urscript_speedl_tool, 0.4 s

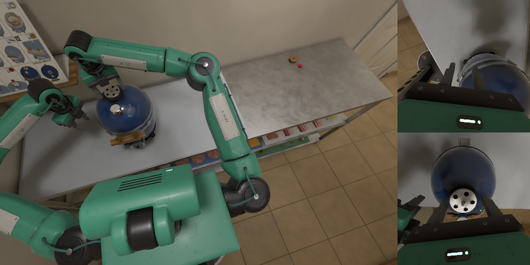R -355 604 461, 0 100 1, 88 0 48, 80. L -492 689 358, -1 100 -1, 21 1 98, 40. Base. Camera 940, -1 91 41, 100 1 0

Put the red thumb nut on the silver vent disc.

speedl(in_tool([0.000, 0.000, -0.019, 0.00, 0.00, 0.00]), a=5) # right
rq_move(56) # right
speedl(in_tool([0.000, 0.000, 0.000, 0.00, 0.00, 0.00]), a=5) # left
rq_move(162) # left
set_base([0.000, 0.000, 0.000])
